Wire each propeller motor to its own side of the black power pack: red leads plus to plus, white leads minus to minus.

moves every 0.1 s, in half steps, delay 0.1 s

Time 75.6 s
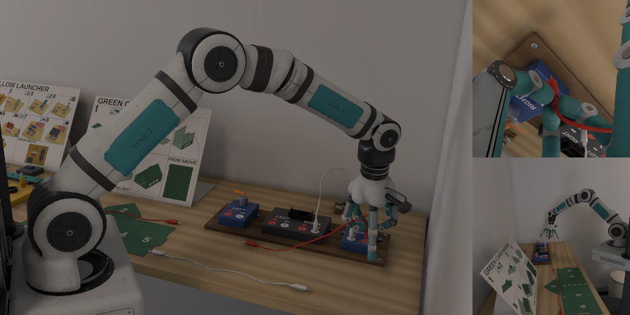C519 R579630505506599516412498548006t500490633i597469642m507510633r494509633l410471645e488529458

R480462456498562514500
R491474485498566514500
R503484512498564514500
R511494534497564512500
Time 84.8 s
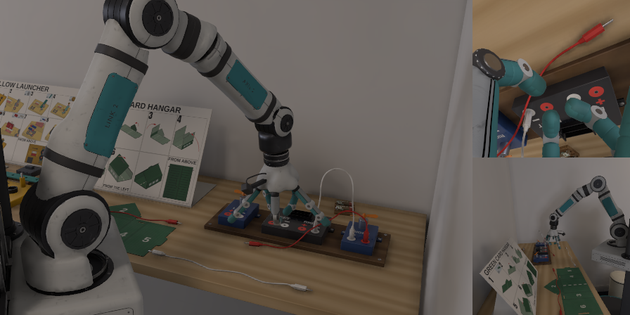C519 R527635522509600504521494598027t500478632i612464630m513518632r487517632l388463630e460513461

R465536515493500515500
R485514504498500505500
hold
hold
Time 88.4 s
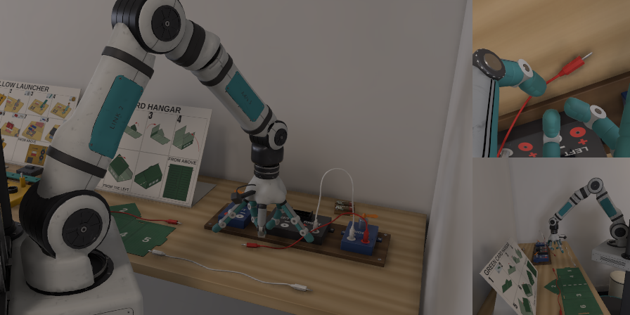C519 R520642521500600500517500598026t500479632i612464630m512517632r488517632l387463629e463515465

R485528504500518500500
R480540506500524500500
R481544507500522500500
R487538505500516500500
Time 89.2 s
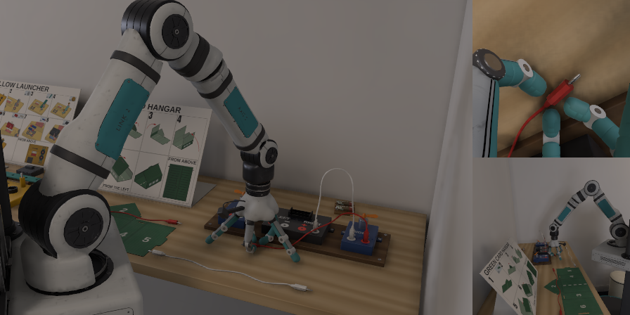C519 R515654522501600500536499593024t500479632i612464630m512516632r488516632l387463629e465519470

R500502500t500504501m497497501r502498502
Rt500505500r502498501
Rt500505500m496497500r503497501
Rt500505500m497496500r504497500
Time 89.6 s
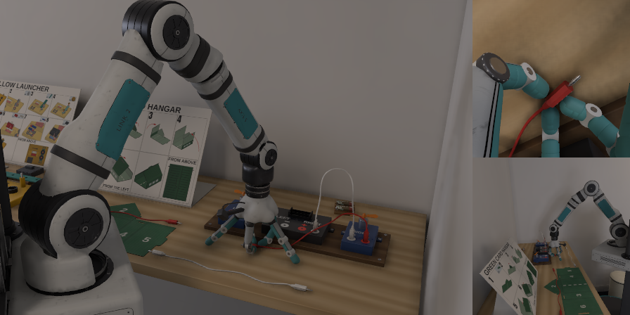C519 R515655523501600500536499593016t500483633i612464630m510513633r490512632l387463629e466519471

Rt500505500m497496500r503497500
Rt500505500m497496500r503496500
Rt500501499i501499499m499499499r501499499
Rt500503497i499500501m498497497r502497497l502501502
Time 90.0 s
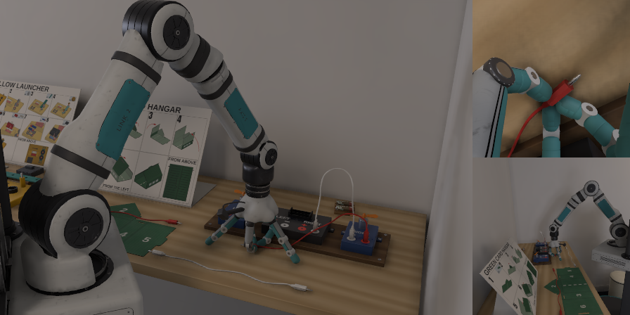C519 R515655523501600500536500593009t500487634i612464630m507510634r493510634l387463629e466519471

Rt500506494i496501504m497495494r503495494l505502505
Ri493502506l507503506
Rt500507495i493502506m496495495r503495496l507502506
Ri494502505r504496497l506502505
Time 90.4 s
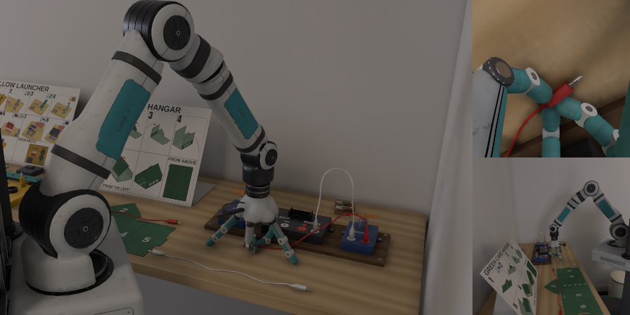C519 R515655523500600500536500593008t500488632i609465633m507510632r493509631l392465634e466519471

Ri493502505m497495497l506502505
Ri493502506l507502505
hold
R499496497
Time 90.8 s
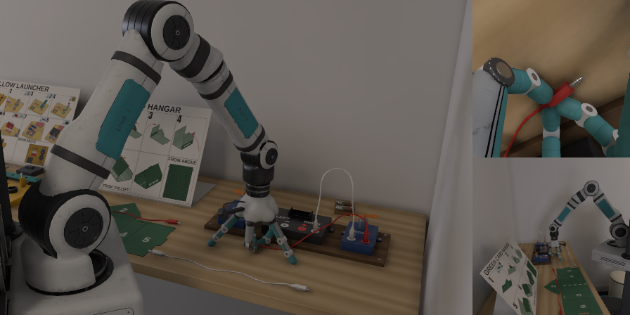C519 R515655523500600500536500593008t500488632i606466636m507510632r493510632l395466636e466519471

R499490497500504500500i494502505r503495496l506502504
R499482497500510500500i494502504l506502504
R501472498500518500500l506502504
R501462498501530498500i499501501l505502503
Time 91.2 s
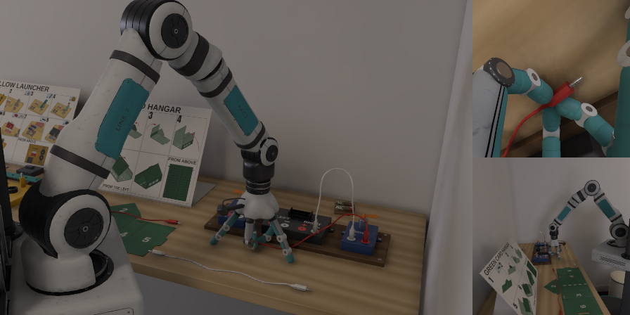C519 R515652523500600499540500592008t500488632i599468641m507510632r493510632l401468640e465518470

R503456497503542499500
R502454495502552501500
R504456495500560500500l503501501
R502466496500562500500
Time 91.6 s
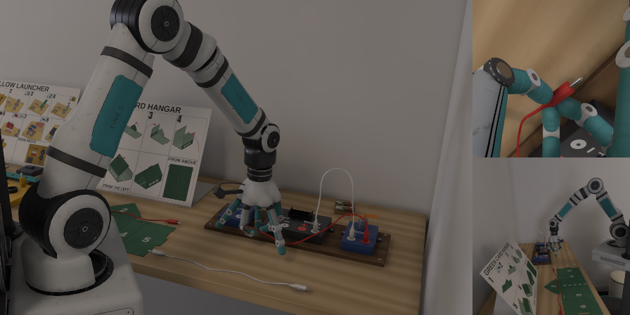C519 R516643522500600500568500573008t500488632i599468641m507510632r493510632l406469643e462515466

R501476498500562500500l503501501
R502488496500562500500l504501502
R502494496500562500500
R502496496500562500500
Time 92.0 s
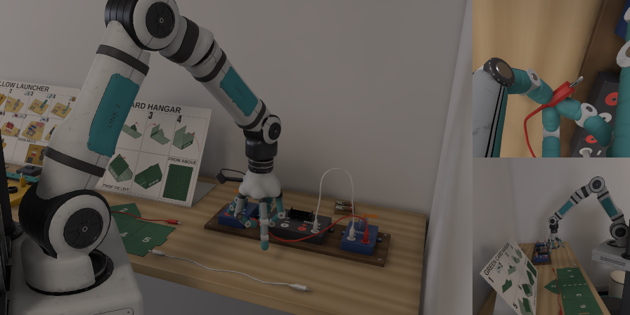C519 R517639522501600500594499535008t500488632i600468640m507510632r493510632l410471645e460514464

R501498498502562501500
R501502498502562501500
R502510501500556500500
R505520504500550500500
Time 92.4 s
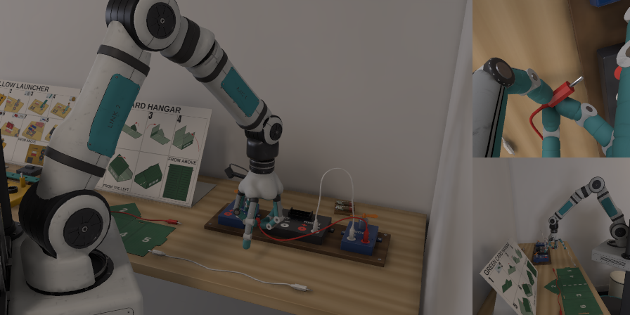C519 R517640522500600500600500490008t500488632i600468640m507510632r493510632l411471645e460514464

R505528509500540500500
R506532511501528498500
R505528513501516498500
R505520513
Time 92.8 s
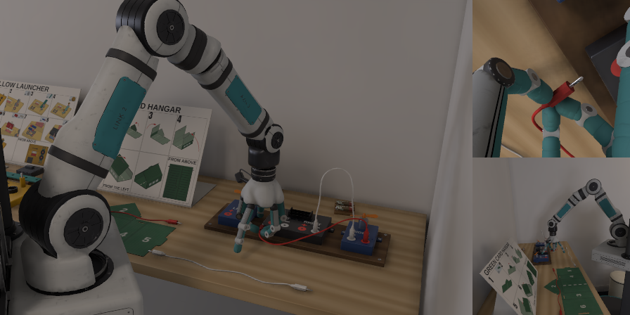C519 R518646524501600500594499465008t500488632i600468640m507510632r493510632l411471646e464517468

R505510513502502501500
R504502511
R504496506
R503488503501500498500
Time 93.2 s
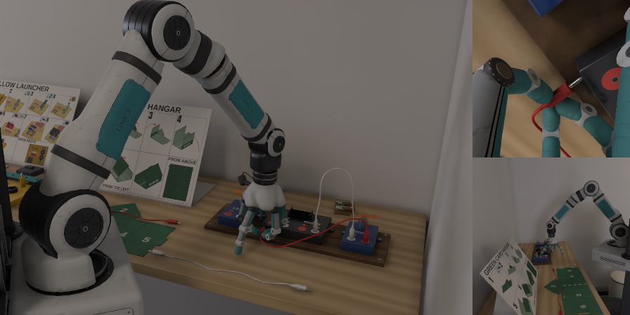C519 R519648527500600500593500463008t500488632i600468640m506510632r493509632l411471646e466519471

R503484503
R500482504
R502482505
R502482505
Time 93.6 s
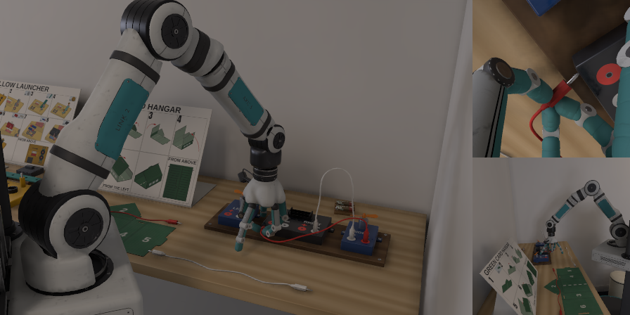C519 R519646527500600500593500463007t500488632i600468640m506510633r493509632l411471646e465519470

R504482506503500499500
R503482508505500498500
R503482508509500495500
R503482508511500494500
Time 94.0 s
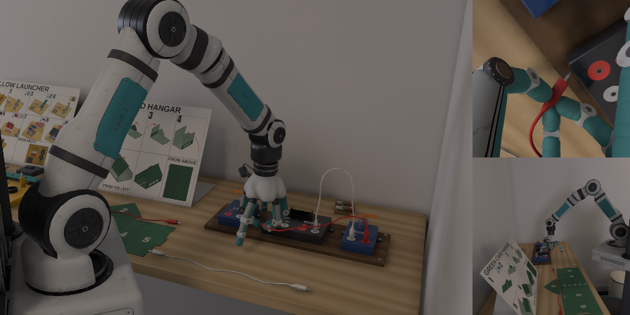C519 R520643529501600502593500463008t500487633i600468640m506511633r493509631l411471646e464518469

R505484509513500495500
R505486509513500495500t500506495r503496498
R505488509511500496500t500505497m498496497r502497499
R504490511511500496500t500505496
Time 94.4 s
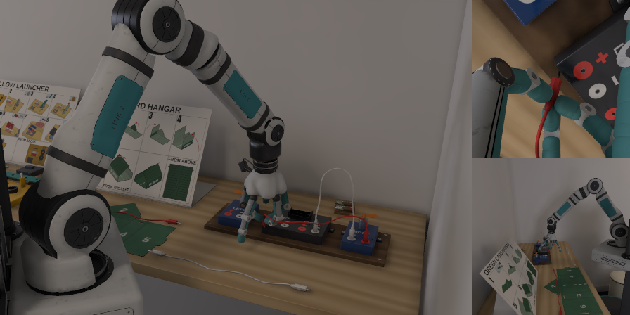C519 R521640531505599511593499463007t500488633i600468640m507509632r494509631l411471646e462516467

R505490513508500497500
R504492511505500498500t500505496m497497497
R503488508
R499480497503500499500
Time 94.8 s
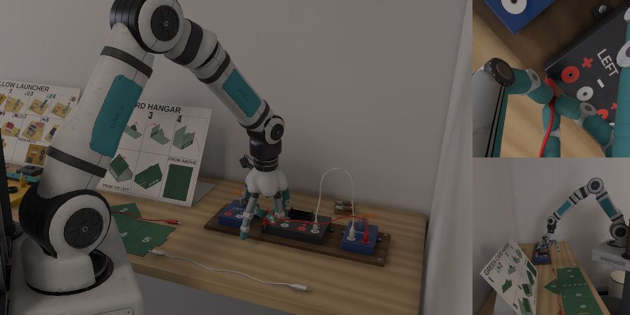C519 R522639534507599515593499463006t500489632i600468640m507509632r494509632l411471646e462515466

R497472492
R497472492
R497480497
hold
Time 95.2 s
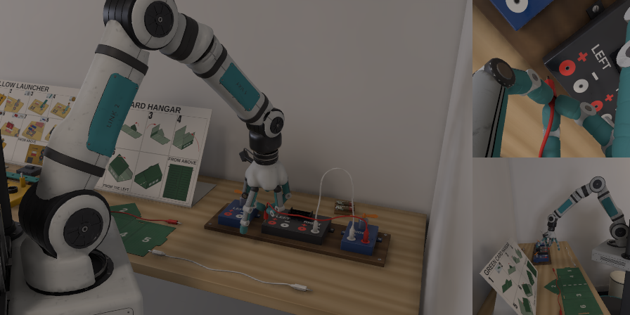C519 R522634534507598516593499463006t500489632i600468640m507509632r494509632l411471646e460514464

R499496497
hold
Rr503496497
R500496496500496500500t500507495i501499499m495494495r504494495l498499499
R502492490498490499500t500510493m494492493r506492493
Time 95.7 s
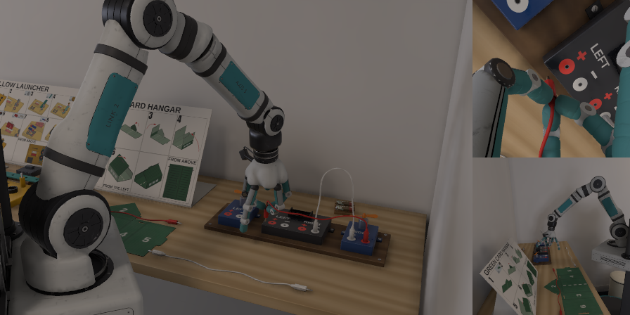C519 R522633533507598516593499463006t500489632i600468640m507509632r494509632l411471646e459513463

R509486480496478498500l499500499
R514478469496462498500t500510492i501500499m494492492r506491493
R521474463495450498500t500511491m493491492r507490492
R526474463495440498500t500513489m492490490r507489490
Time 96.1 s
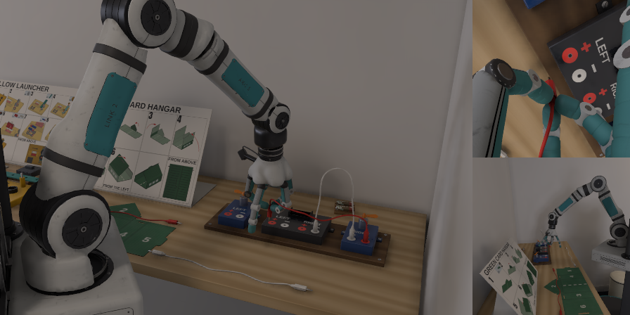C519 R524630529505599515599498483006t500489632i597468642m507509633r494509632l410471645e459513461

R529478474495434498500i503499498
R532484488495432498500l501500501
R533492500495432496500
R532496506497432497500
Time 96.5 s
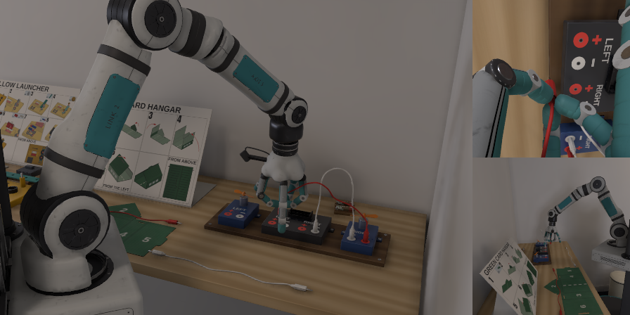C519 R531626525500599512595496531006t500489633i597469642m507508633r494509633l410471645e462513460

R533498510497434497500
R534498511497434497500
R535502514499436497500
R536506518501440498500
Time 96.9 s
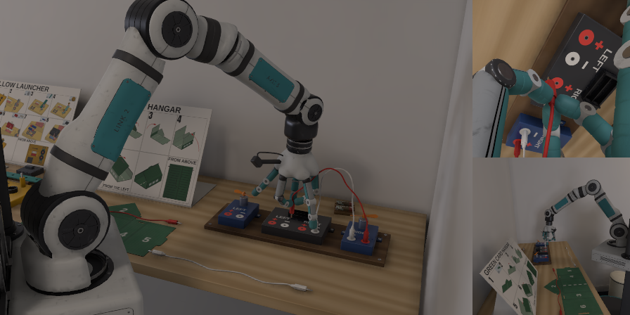C519 R538626527497600509569495573006t500489633i598468642m507508633r494509633l411471645e468517464

R532512521501448498500
R526516521501460498500
R518512515501474498500
R506504505
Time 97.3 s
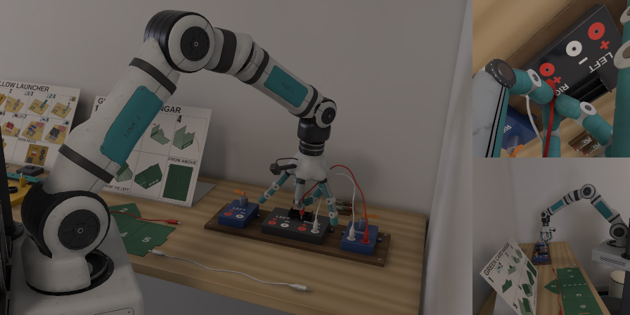C519 R545630532494600508540495592006t500489633i598468642m507508633r494509633l411471645e475523469

hold
hold
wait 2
R501500498
R501504498498500499500
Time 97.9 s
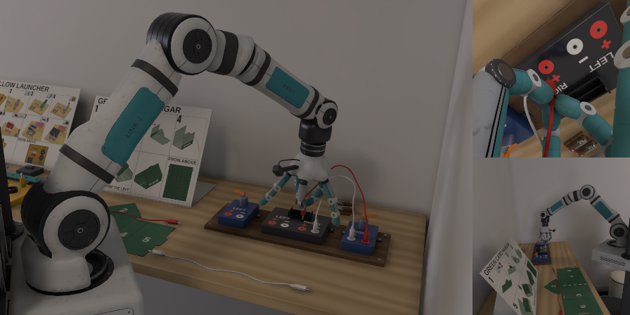C519 R545630532495600508537494593006t500489633i598468642m507508633r494509633l411471645e476524470

R499508497
R498510499498498499500
R498510499498498499500
R499508497496500498500
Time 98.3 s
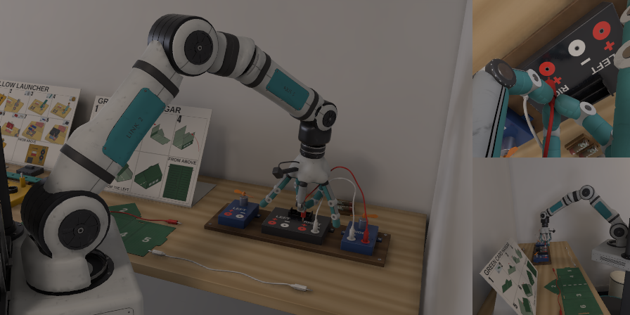C519 R545632532495600507537495593006t500489633i598468642m507508633r494509633l411471645e476525470

R499508497
R499510497498500499500
R499510497
R499510497
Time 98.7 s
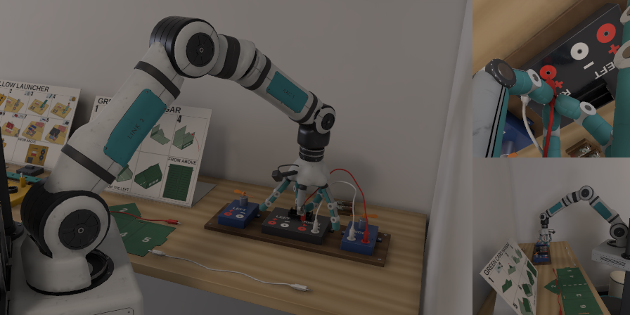C519 R545634532496600505537497593006t500489633i598468642m507508633r494509633l411471645e477526472

R499510497
R499510497
R499508497
R499510497
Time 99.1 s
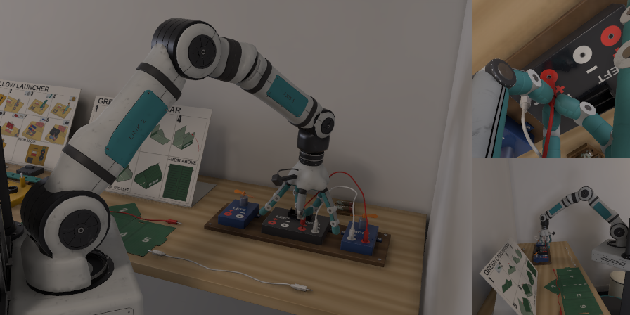C519 R545637532496600505537497593006t500489632i598468642m507508633r494509633l411471645e478527472

R499512497
R497514497
R497514497
R497514497
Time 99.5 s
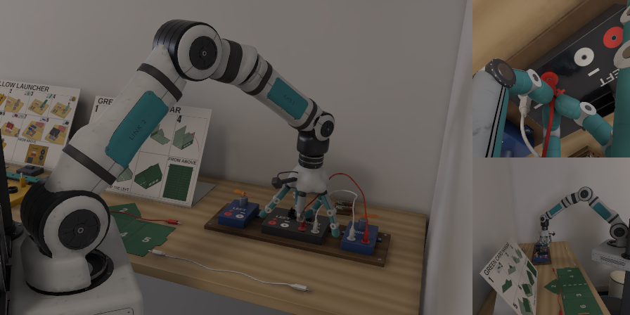C519 R545638532496600505537497593006t500489632i598468642m507509633r494509633l411471645e478527472

hold
hold
R495512496
R494514493
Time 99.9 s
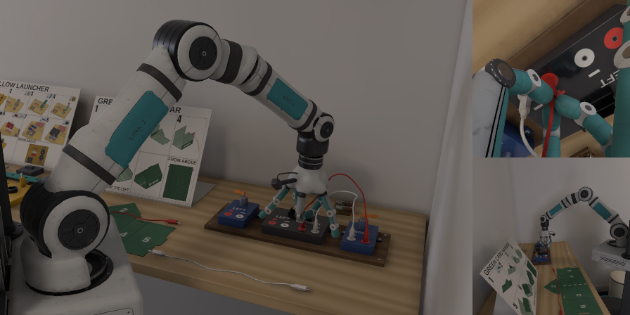C519 R545639532496600505537497593006t500489632i598468642m507509633r494509632l411471645e478528473

R497512492
R502510495
R503506499
R501506503
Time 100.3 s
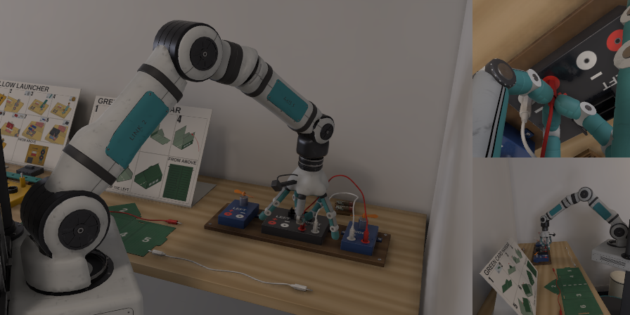C519 R545640532496600505537497593006t500489632i598468642m507508632r494509632l411471645e478528473

R497506503
R493506501
R493504497
R494504493
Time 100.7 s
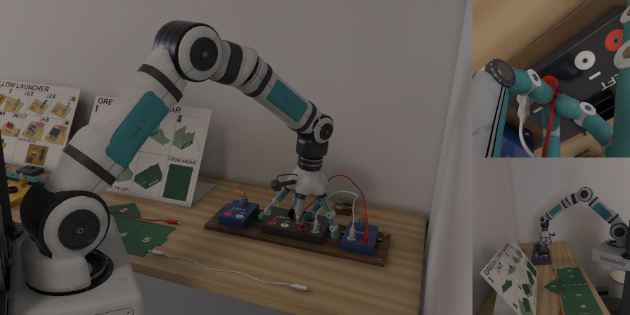C519 R545640532496600505537497593006t500489632i598468642m507509633r493509632l411471645e478528473

R498506495
R501506498
hold
R499504497
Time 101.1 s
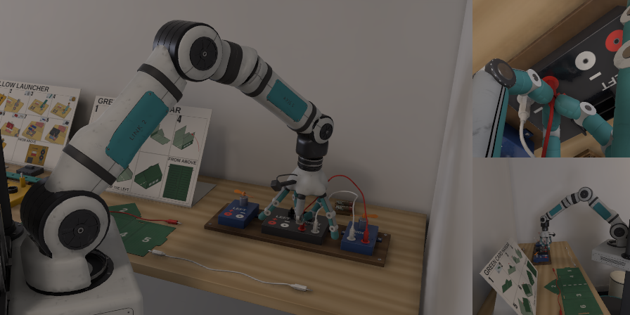C519 R545640532496600505537497593006t500489632i598468642m507508633r494509632l411471645e478528473

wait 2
R499502497
R499500497i503499498r507489491l499500499
Rt500508493i504499497m495494494r504494494l493498496
Rt500498498i507498495m501502498r499502498l485495491
Rt500491500i512496490m505508500r495507500l483495489
Rt500489501m506509501r494508501l487496491
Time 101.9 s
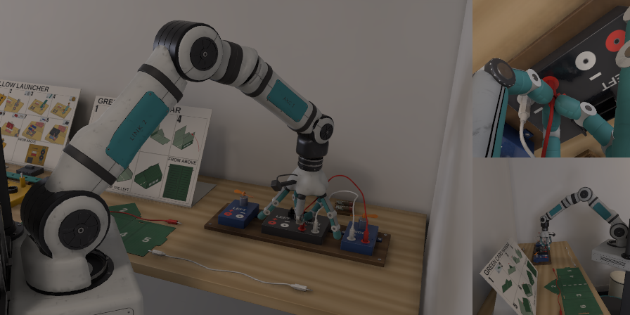C519 R545640532496600505537497593007t500488631i601467639m507509631r493510631l402468640e478528473

Ri508497493l490497492
Rt500497501i507498494m502503501
Ri507498494l495498496
R499496497t500499500i504499496m501501500r499501500
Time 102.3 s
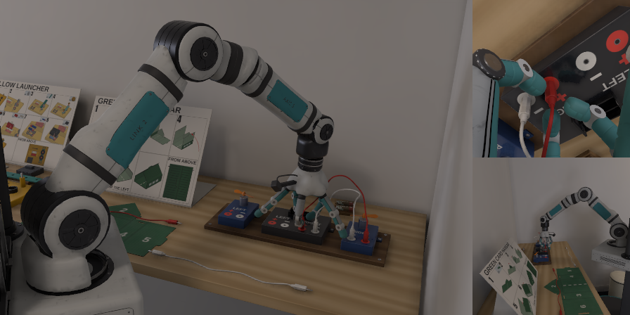C519 R545640532496600505537497593026t500479633i610465632m512517633r488517633l390465632e478528473

R499488497t500495500i502499498m503504500r497504500l498499498
R499478497499500497500t500492500i502499498m505507500r495506500l499500499
R499458497501500492500t500490501m506509501r494509501
R497440497508500488500t500491503i501499498m506508503r494508503
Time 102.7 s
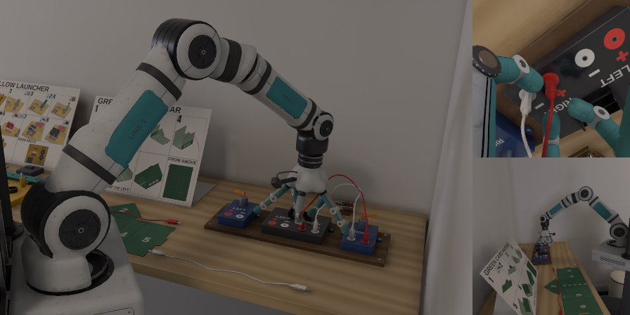C519 R545637532497600504537497593037t500473633i612464630m515521633r485521633l388464629e477527472

R495418496515502476500m504506503r496506503
R494406493524502467500
R493398492530500459500
R489400491533500456500i501500500
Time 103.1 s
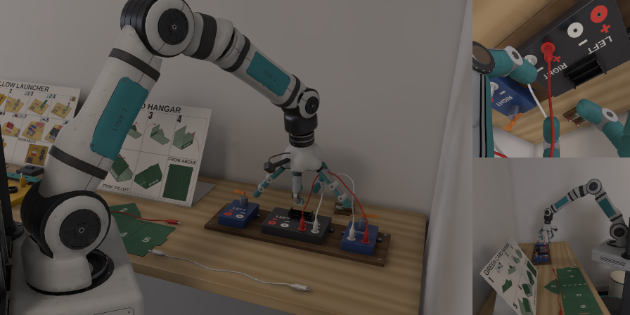C519 R545620532517597517535478591053t500466636i612463629m520528636r480528636l388464629e466516464

R474414490534500458500
R457432487531500466500
R432458485526500477500
R411478484522498486500t500501498m499499498r501498498
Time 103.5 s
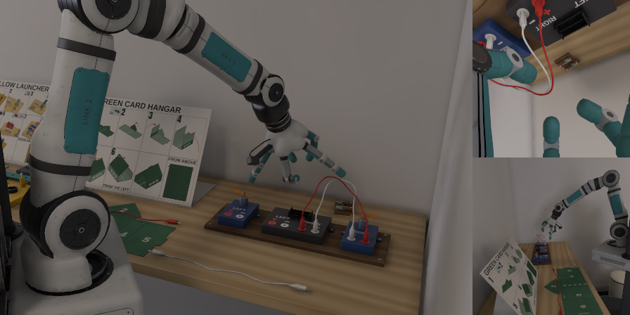C519 R539603531542582538525449582053t500466636i613463629m520528636r480528636l388464629e446506448

R395498485516496494500t500506497m497496497r503496497
R388514491510496502500t500509497m495493497r505493497
R389530502500498509500t500510498m494491498r506491498
R396540516492498514500t500507499m496495499r503495499
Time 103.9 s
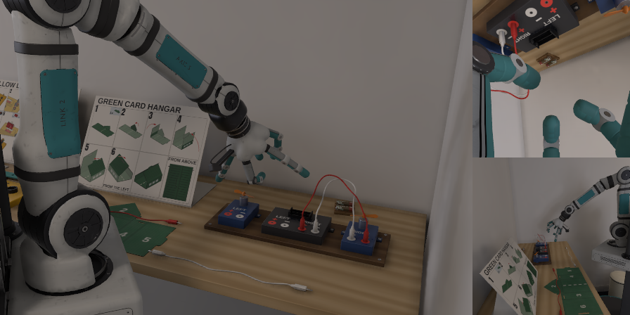C519 R516603529544576547521440577041t500472633i613463629m517524633r483523633l388464629e432503435

R404552531483498519500m497495500r503496500
R411562545476498524500t500503500m498497500r502497500
R415568551471498526500t500504499i499500501m499498499r501498499l501500501
R416570554470498528500t500501500i500501500m499499500r501499500l499500500
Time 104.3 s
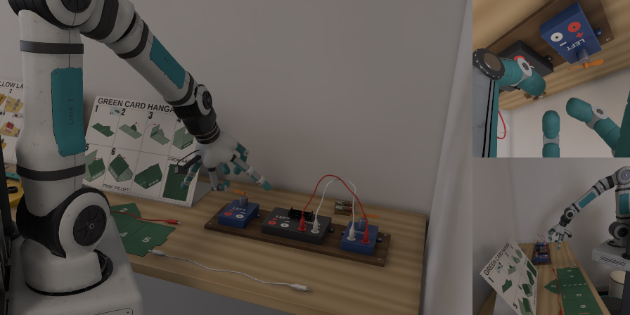C519 R496615536532587536528454584028t500478633i613463629m513518633r487518633l388464629e433503438

R416570554470498528500t500501499m498498499r501498499l500500501
R417570552471498526500t500499500i501500499m499499500r501499500l499500500
R420568551471498526500i503499497
R423564548473500525500r500500501
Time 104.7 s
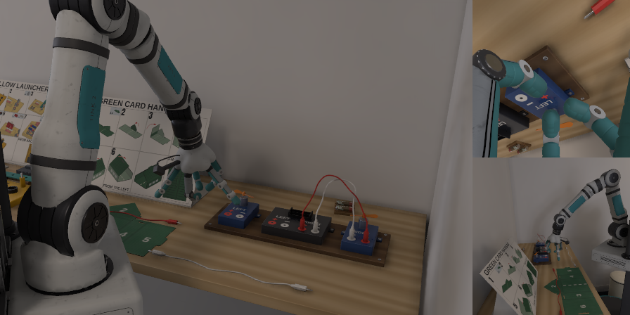C519 R478631547515598516534480592025t500479632i611465631m512517632r488517632l387464629e440507458

R435554541479500521500t500500501i503499497
R451540530484498517500i502499498
R473522516491498511500
R489506504i501499499
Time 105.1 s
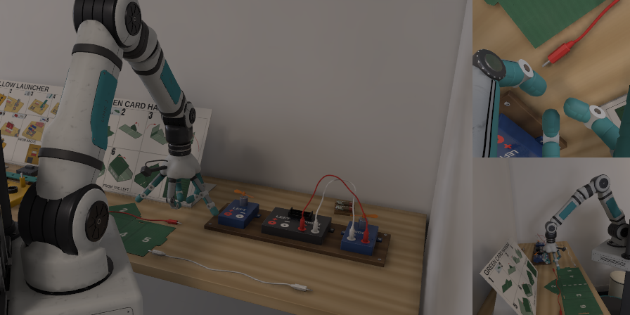C519 R465641555501600500535499594025t500479633i612464630m512517632r487517633l387464629e443515476

hold
hold
R495506498500498500500
R486516498500496500500
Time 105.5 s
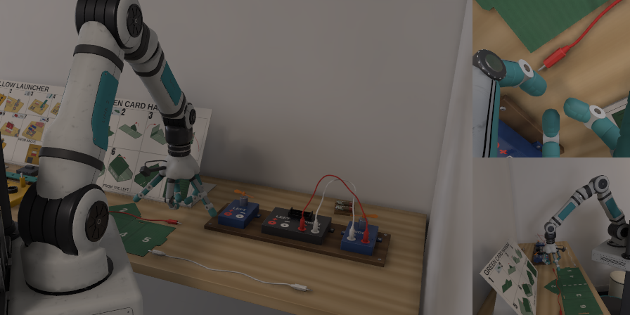C519 R464642555500600500534500594025t500479633i613463629m512517632r487517633l387464629e443516477

R476530496500492500500
R470538493500488500500
R470542493500488500500
R478538495502492501500
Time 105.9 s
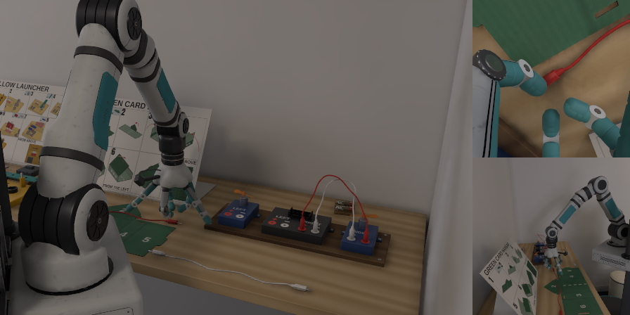C519 R459649554500600500528500596025t500479633i613463629m512517632r487517633l387464629e442517480

R488528497
R496518498
R499510497
hold
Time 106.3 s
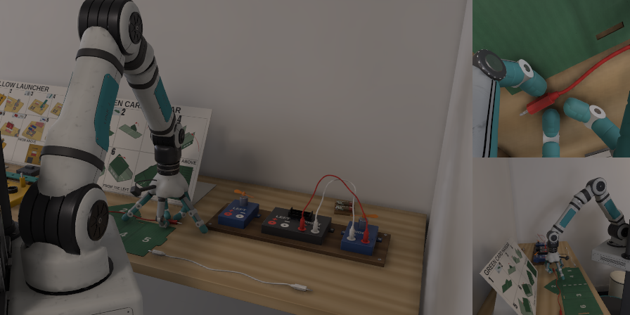C519 R457655554500600500526500597025t500479632i613463629m512517632r487517633l387464629e442519484

Rt500501501m499499501r501498500
Rt500504501m497496501r503496500
Rm497496500
Rt500504501m497495500r504496500
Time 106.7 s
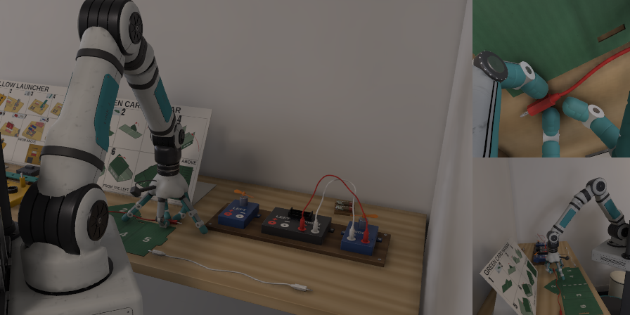C519 R457655554500600500526500597020t500482632i613463629m511515633r489515633l387464629e442519484

Rt500504501m497495500r504496500
Rt500504501m497496500r503496500
Rt500504501m497495500r503495500
Rt500499500m496495499r500499499
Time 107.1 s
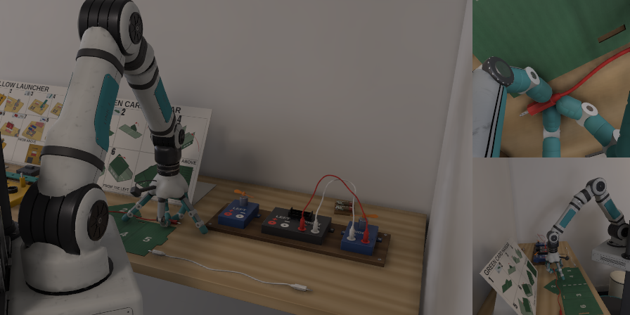C519 R457655554500600500526500597010t500487633i613463629m507510633r492511634l387464629e442519484

Rt500501499m499499498r501498498
Rt500504496i498501502m498498496r503496496l503501502
Rt500507495i495502505m497497495r504495495l506502505
Rt500507495i493502506m496495495r504494495l506502505
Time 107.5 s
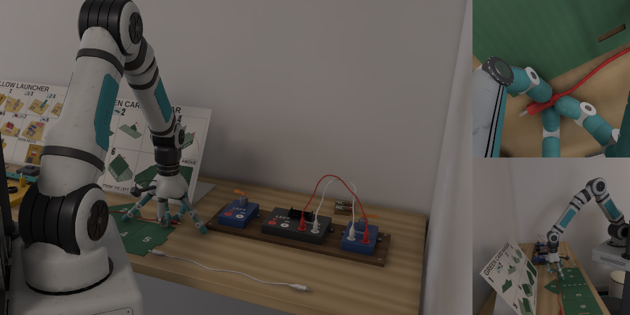C519 R457655554500600500526500597008t500487632i612463630m507509632r493510633l389464631e442519484

Ri493502506m496495496l506502505
Ri494502505r504494496l506502505
Ri494502505l506502505
Ri494502505l506502505
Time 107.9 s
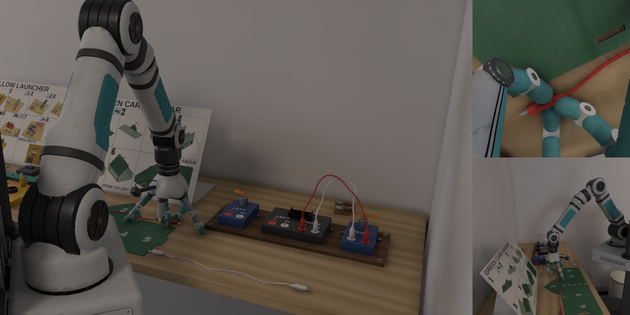C519 R457655554500600500526500597007t500488632i608465633m506508632r493510632l393466634e442519484

hold
Ri493502505l506502505
R500498500i492503506
R501494498
R508484493501494498500
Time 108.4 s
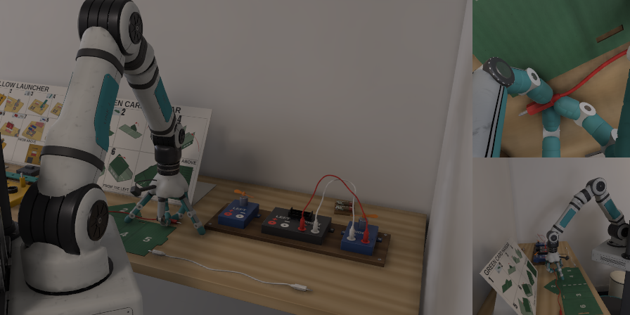C519 R457654554499600500526500597007t500488632i606465635m506508632r493510633l394466636e442519484

R517472486501488498500i494502504l504501503
R532456477500480500500i494501504
R549442470500472500500
R565434459500462500500i496501502
